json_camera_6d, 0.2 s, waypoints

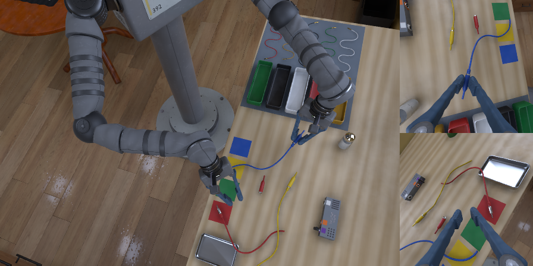R 114 217 986, 46 71 53, -87 47 13, 22. L 345 18 1037, -16 58 80, -80 -56 24, 11. Camera 1057, -12 -40 -91
{"right": {"position": [0.114, 0.217, 0.986], "rotation": [0.157, 0.519, -0.840, -0.871, 0.473, 0.129], "gripper": 0.022}, "left": {"position": [0.345, 0.018, 1.037], "rotation": [-0.584, 0.593, -0.554, -0.795, -0.555, 0.244], "gripper": 0.011}}

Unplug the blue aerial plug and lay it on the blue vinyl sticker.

{"right": {"position": [0.137, 0.187, 0.994], "rotation": [-0.041, 0.529, -0.848, -0.860, 0.413, 0.300], "gripper": 0.022}, "left": {"position": [0.334, 0.009, 1.037], "rotation": [-0.602, 0.586, -0.542, -0.773, -0.597, 0.214], "gripper": 0.000}}
